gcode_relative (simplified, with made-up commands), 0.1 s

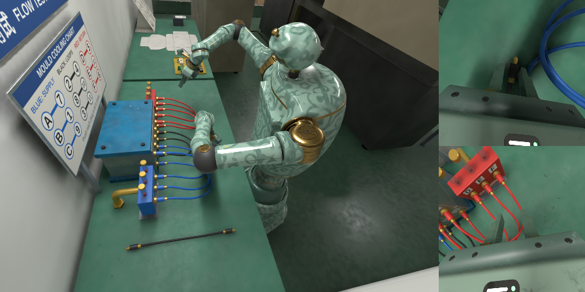R 521 -308 207, 45 -14 -88, -29 -96 0, 34. L 352 69 17, -20 43 -88, 91 41 0, 29. Base. Camera 394 666 790, -8 -67 -74, -100 2 9

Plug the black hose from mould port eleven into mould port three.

G4 P0
